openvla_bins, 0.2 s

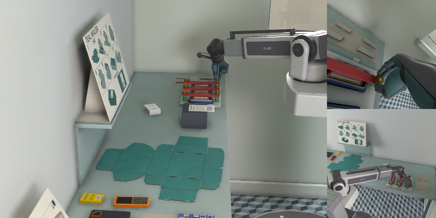R 280 -157 2783, 0 93 37, 35 -34 87, 21, tips 15 29 122, 23 64 122, 6 66 123, -8 30 72, -17 30 63. Base. Camera 941, 0 -93 -37

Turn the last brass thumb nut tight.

128 128 128 128 132 130 15 128 133 125 128 124 127 127 126 126 128 127 126 128 128 127 128 128 128
